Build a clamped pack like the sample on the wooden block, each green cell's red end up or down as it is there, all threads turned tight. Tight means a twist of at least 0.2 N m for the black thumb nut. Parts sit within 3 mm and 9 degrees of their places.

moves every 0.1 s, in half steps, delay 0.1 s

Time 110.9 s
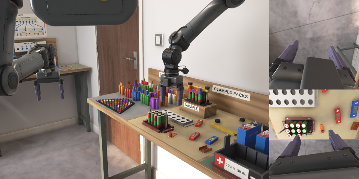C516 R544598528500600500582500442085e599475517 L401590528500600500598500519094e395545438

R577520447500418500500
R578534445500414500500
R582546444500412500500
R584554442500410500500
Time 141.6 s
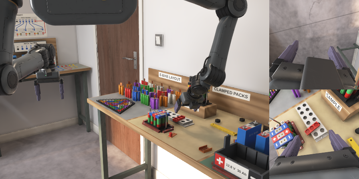C516 R557613546476572565594500535087e595493516 L401590528500600500598500519094e394545438

R479536552515436510500
R484528539511450507500e487530511
R492516519506472505500e494516501
hold
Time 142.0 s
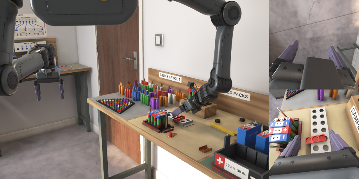C516 R554619555449564557574500567087e592500519 L401590528500600500598500519094e394545438

R502500500
hold
R498502500
R500514498
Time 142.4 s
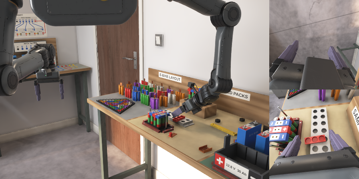C516 R554619555448564557574500567087e592500519 L401590528500600500598500519094e394545438

R500526498
R498528498
R500524498500500500476
R500514500
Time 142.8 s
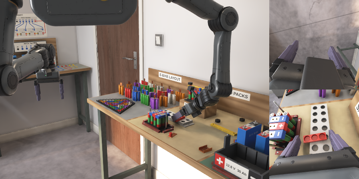C516 R554625554448564557574500567087e589505519 L401589528500600500598500519094e394545438

R500506500
hold
hold
hold
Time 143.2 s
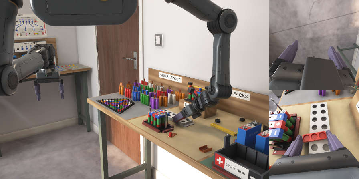C516 R554625554449564557574500567072e589506519 L401590528500600500598500519094e394545438

R500498500
R500488500
R502480500496502498500
R504484502483502486500
R504490504468502475500
